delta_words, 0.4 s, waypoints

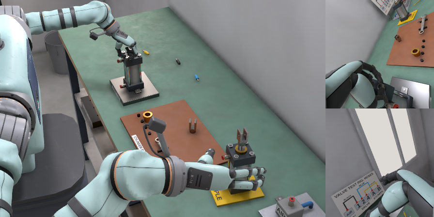R 112 575 565, 56 39 73, 80 -4 -59, 81, tips 13 -10 103, 18 89 104, 3 90 105. L -153 901 1431, 1 100 0, -98 1 20, 3, tips 12 -27 91, 18 -48 91, 6 -38 58. Base. Camera 1066, -2 62 78, 100 3 0

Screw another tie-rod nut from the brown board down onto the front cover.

R right 0 tipaway 0 L away 1 tipaway 0 open 1t495501499i505499499m500500499
